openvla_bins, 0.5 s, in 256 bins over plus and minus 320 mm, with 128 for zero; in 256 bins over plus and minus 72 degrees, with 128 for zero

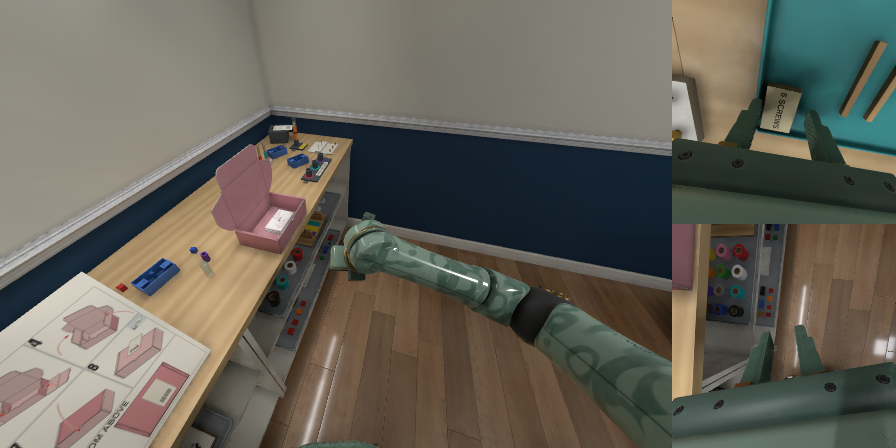R 32 109 576, -13 33 93, 99 6 11, 26. L -693 448 348, 4 74 67, 32 -64 69, 50. Base. Head -2 43. Camera 593, 0 -73 -68

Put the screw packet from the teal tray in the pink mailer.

128 128 128 128 128 128 61 127 126 125 128 128 128 69 128 128 128 128 128
